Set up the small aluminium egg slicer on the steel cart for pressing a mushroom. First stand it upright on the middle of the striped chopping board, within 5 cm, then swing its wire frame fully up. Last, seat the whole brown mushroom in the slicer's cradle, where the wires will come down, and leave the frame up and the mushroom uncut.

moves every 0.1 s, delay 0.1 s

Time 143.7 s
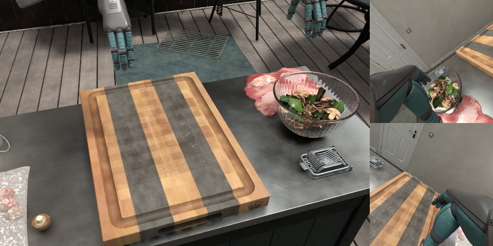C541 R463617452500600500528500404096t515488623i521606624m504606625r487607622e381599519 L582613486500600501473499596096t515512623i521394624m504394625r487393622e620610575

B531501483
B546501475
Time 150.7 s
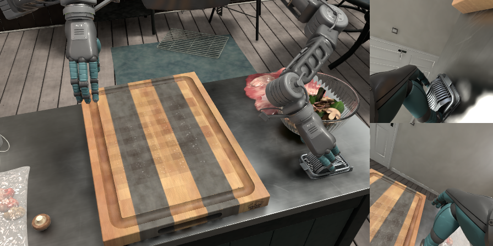C541 R450617419500600500512500401096t515488623i521606624m504606625r487607622e380599498 L594674413554583516472500596040t515491625i515415626m506456572r490460564e610623506

Li502522497m500500497r500500497
Lt501478497m500500497r500500497
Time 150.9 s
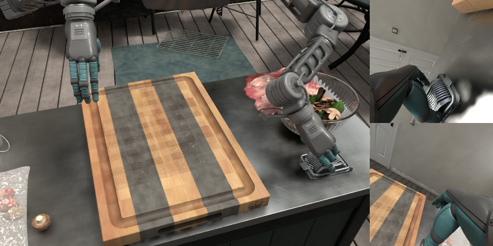C541 R450617419500600500512500401096t515488623i521606624m504606625r487607622e380599498 L594674413554583516472500596039t515490625i515416626m506456570r490460562e610623506

Lm500500497r500500497
hold
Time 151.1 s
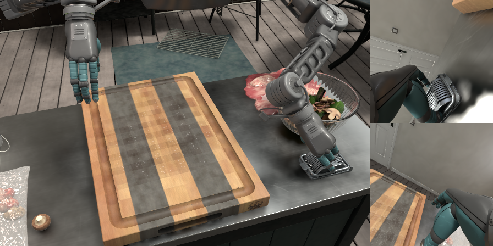C541 R450617419500600500512500401096t515488623i521606624m504606625r487607622e380599498 L594674413554583516472500596039t515490624i516416626m506456568r490460560e610623506

L500498499m500500497r500499497
L497487493500501500500
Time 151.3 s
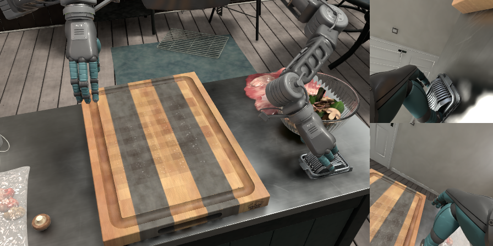C541 R450617419500600500512500401096t515488623i521606624m504606625r487607622e380599498 L594674413554583516472500596039t515490624i516416626m506456567r490460558e610623506

L492474487500503500500m500500497e496487491
L488461480499504500500m500499498r500499499e492482486
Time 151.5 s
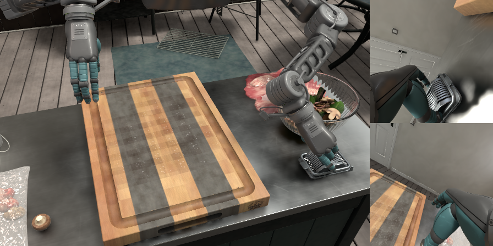C541 R450617419500600500512500401096t515488623i521606624m504606625r487607622e380599498 L593671411554583515473500596039t515490624i516416626m506456565r490459557e609623505

L484454477500505500500e488480484
L474456481500507500500e486482485
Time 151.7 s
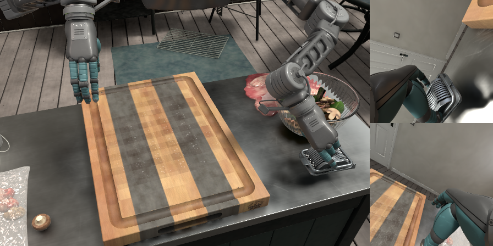C541 R450617419500600500512500401096t515488623i521606624m504606625r487607622e380599498 L590662407554583513476500597040t515490624i516416626m506456563r490458556e608619502

L463464488500509500500e485485486
L454478499500510500500
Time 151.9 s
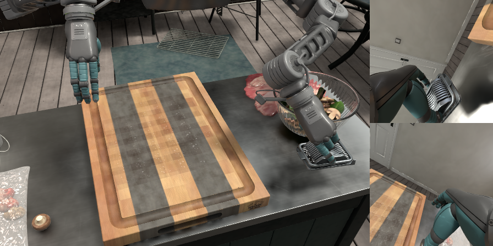C541 R450617419500600500512500401096t515488623i521606624m504606625r487607622e380599498 L584653403555583510482500598040t515490624i516416626m506455563r490458556e605615499

L448491509500511500500
L445499514500511500500
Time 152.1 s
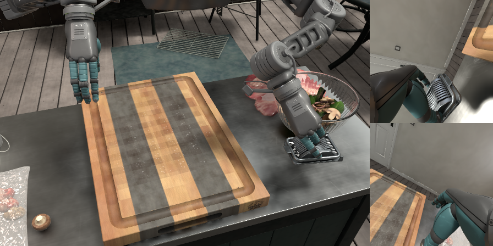C541 R450617419500600500512500401096t515488623i521606624m504606625r487607622e380599498 L574649403555583506489500599040t515490624i516416626m506455563r490458556e602613497

L444501515500511500500
L444501514500511500500
